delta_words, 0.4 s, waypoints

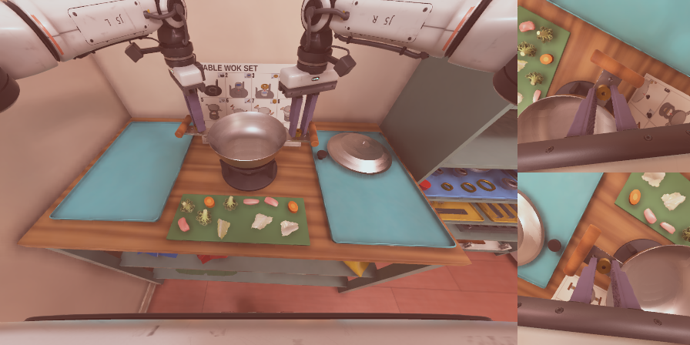R 114 308 419, 0 100 0, -94 0 -34, 25. L -182 308 449, -2 100 0, -54 -1 84, 25. Base. Head 0 50. Camera 494, 0 77 64, 100 0 0

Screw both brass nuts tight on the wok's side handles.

R near 1 cw 54 close 25 L left 2 near 2 tipnear 1 cw 55 close 25 B500500500
